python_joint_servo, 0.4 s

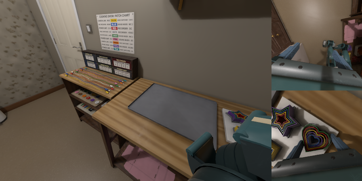R joints 110 123 -96 42 -86 79 -64, 10 -823 42, 35 -12 -93, -32 -95 0, 90. L joints 8 113 13 105 118 -103 19, 332 434 296, 0 0 -100, 0 -100 0, 110. Torso joints 325. Base. Head -32 33. Camera 105 -47 473, 71 -44 -55, -53 -85 0
right.servo_j([1.923, 2.150, -1.679, 0.732, -1.501, 1.380, -1.112])
right.gripper.move(0.090)
left.servo_j([0.134, 1.971, 0.228, 1.828, 2.062, -1.799, 0.336])
left.gripper.move(0.110)
torso.move(0.325)
base.move(0.000, 0.000, 0.000)
head.move(-0.559, 0.577)

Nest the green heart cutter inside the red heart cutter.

right.servo_j([1.749, 2.163, -1.495, 0.818, -1.473, 1.470, -1.032])
